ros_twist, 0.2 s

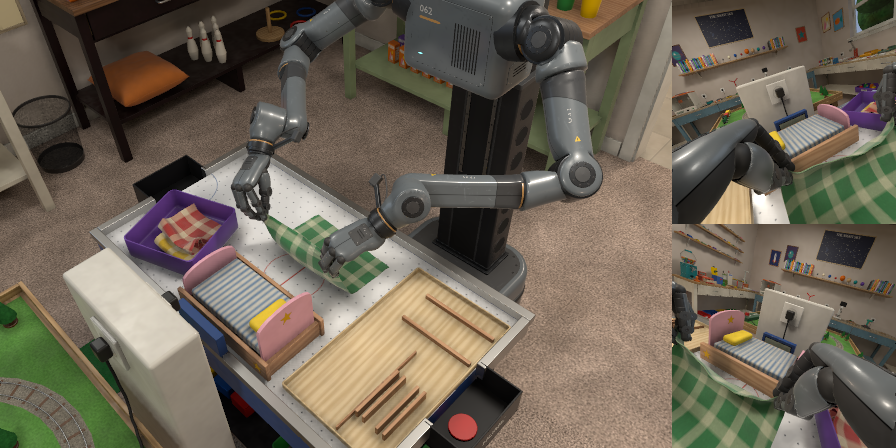R 636 -121 118, 16 41 -90, 97 10 22, 0, tips 16 39 124, 24 50 125, 6 50 125, -13 47 121. L 641 99 123, 16 -40 -90, -97 12 -23, 0, tips 14 -41 124, 24 -52 125, 6 -52 125, -13 -48 121. Base. Camera 1236 750 1070, -50 -52 -69, -70 72 -4

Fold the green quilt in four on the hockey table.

right_twist: {linear: {x: -0.090, y: -0.001, z: 0.000}, angular: {x: 0.00, y: -0.14, z: 0.00}}
right_gripper: {position: 0.000}
right_thumb: {thumb_x: 0.000, thumb_y: 0.000, thumb_z: 0.000}
right_index: {index_x: 0.000, index_y: 0.000, index_z: 0.000}
right_middle: {middle_x: 0.000, middle_y: 0.000, middle_z: 0.000}
right_ring: {ring_x: 0.000, ring_y: 0.000, ring_z: 0.000}
left_twist: {linear: {x: -0.088, y: 0.002, z: 0.002}, angular: {x: 0.01, y: -0.15, z: -0.03}}
left_gripper: {position: 0.000}
left_thumb: {thumb_x: 0.000, thumb_y: 0.000, thumb_z: 0.000}
left_index: {index_x: 0.000, index_y: 0.000, index_z: 0.000}
left_middle: {middle_x: 0.000, middle_y: 0.000, middle_z: 0.000}
left_ring: {ring_x: 0.000, ring_y: 0.000, ring_z: 0.000}
cmd_vel: {linear: {x: 0.000, y: 0.000}, angular: {z: 0.00}}
